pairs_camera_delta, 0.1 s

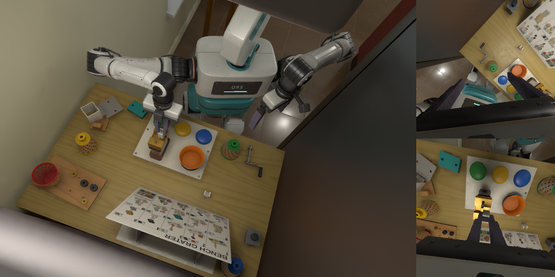R -182 -31 1044, -17 53 83, 94 34 -2, 19. L 211 -79 961, -13 40 91, -81 49 -33, 128. Base. Camera 1171, 13 -40 -91

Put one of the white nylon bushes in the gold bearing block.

R: position x=-1 y=+4 z=+8 rotation rx=+0.0 ry=+0.1 rz=-0.1 grip=-10 | L: position x=+0 y=+0 z=+0 | base forward=+0 left=+0 turn_left=+0.0
